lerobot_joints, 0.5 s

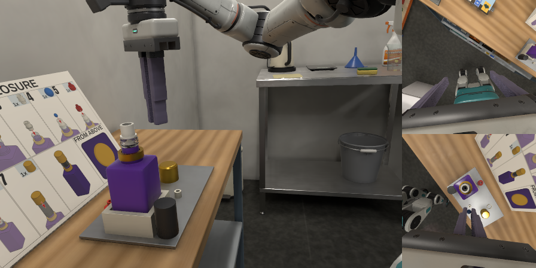R joints -50 67 74 122 -92 115 3, 244 -503 192, 0 0 -100, 14 -99 0, 13. L joints 123 15 -78 100 -54 103 -87, 305 13 383, 0 0 -100, 0 -100 0, 128. Torso joints 389. Base. Camera 407 30 326, -40 -86 -30, -90 44 -6
{"right_j1.pos": -50.1, "right_j2.pos": 66.9, "right_j3.pos": 73.6, "right_j4.pos": 122.1, "right_j5.pos": -91.8, "right_j6.pos": 115.3, "right_j7.pos": 2.7, "right_grip.pos": 10, "left_j1.pos": 123.2, "left_j2.pos": 15.1, "left_j3.pos": -77.5, "left_j4.pos": 100.0, "left_j5.pos": -53.9, "left_j6.pos": 102.9, "left_j7.pos": -87.2, "left_grip.pos": 100, "t1.pos": 388.9, "forward.pos": 0.0, "left.pos": 0.0, "turn_left.pos": 0.0}

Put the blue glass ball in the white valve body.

{"right_j1.pos": -51.6, "right_j2.pos": 82.3, "right_j3.pos": 72.1, "right_j4.pos": 116.2, "right_j5.pos": -85.2, "right_j6.pos": 110.1, "right_j7.pos": 12.0, "right_grip.pos": 9, "left_j1.pos": 123.2, "left_j2.pos": 15.1, "left_j3.pos": -77.5, "left_j4.pos": 100.0, "left_j5.pos": -53.8, "left_j6.pos": 102.9, "left_j7.pos": -87.2, "left_grip.pos": 100, "t1.pos": 388.6, "forward.pos": -0.2, "left.pos": 0.0, "turn_left.pos": 0.0}
